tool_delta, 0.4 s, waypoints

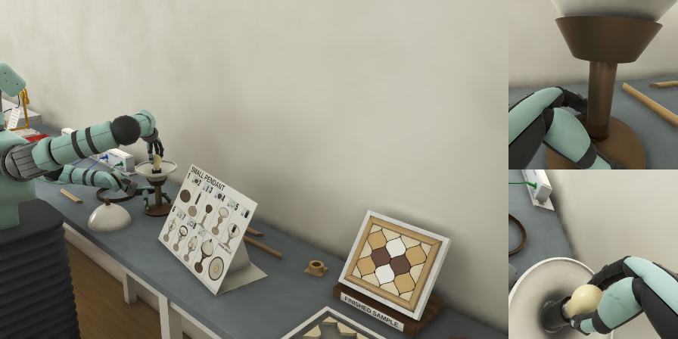R -393 619 1786, 0 100 0, 26 0 96, 40, tips 13 13 105, 18 65 106, 3 65 106. L -391 817 1784, 59 64 -50, -70 10 -71, 81, tips 14 9 102, 18 -89 104, 3 -90 105. Base. Camera 845, 0 35 94, 100 0 0

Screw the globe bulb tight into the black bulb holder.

R499501500500500521481t503536487i499477493m500489497 L495500504499499499491t493495501i500500500m496512501 B500500500
